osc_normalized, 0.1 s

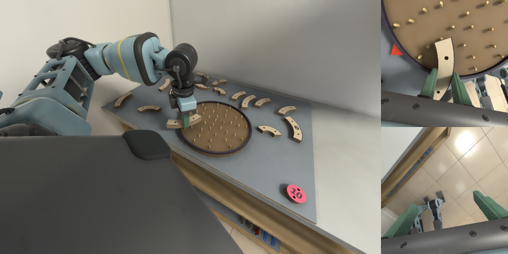R 376 -327 181, 0 0 -100, -17 -99 0, 110. L 398 344 76, 0 0 -100, -35 -94 0, 28. Base. Head 52 47. Camera 205 63 406, 42 54 -73, 79 -62 0

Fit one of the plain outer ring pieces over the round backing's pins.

[0.000, 0.000, 0.000, 0.000, 0.000, 0.000, -1.00, 0.039, -0.140, 0.001, -0.001, 0.003, -0.074, 0.55, 0.000, 0.000, 0.000, 0.000, 0.000]
